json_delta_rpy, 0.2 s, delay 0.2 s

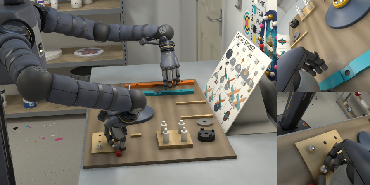R 382 -329 864, 0 0 -100, -51 86 0, 13, tips 17 27 106, 17 67 108, 6 44 74, -10 40 66, -21 39 59. L 607 141 908, 4 0 -100, 4 100 0, 40, tips 15 -19 124, 21 -74 126, 4 -74 125, -12 -75 122, -27 -77 109. Base. Camera 408 -1687 1569, 4 93 -35, 100 -6 -4

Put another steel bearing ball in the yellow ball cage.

{"right": {"grip": 0.05, "index": {"index_x": -0.2, "index_y": -3.5, "index_z": 0.0}}}
